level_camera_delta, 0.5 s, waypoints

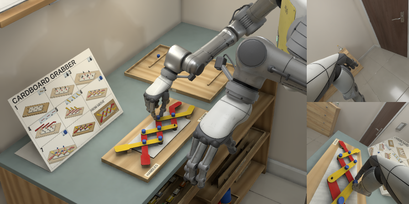R -22 1096 1461, -2 100 -4, -81 -4 -59, 3, tips 16 36 134, 17 63 136, 7 47 73, -11 45 64. L 94 679 742, 0 100 1, 72 -1 70, 104, tips 9 10 133, 25 -112 135, 6 -113 135, -11 -113 131. Base. Camera 1159, -2 58 82, 100 4 0

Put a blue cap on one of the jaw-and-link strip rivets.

R500500500501500500502t500499500i500501500m500500499r500500500 L500500501500500501500 B500500500
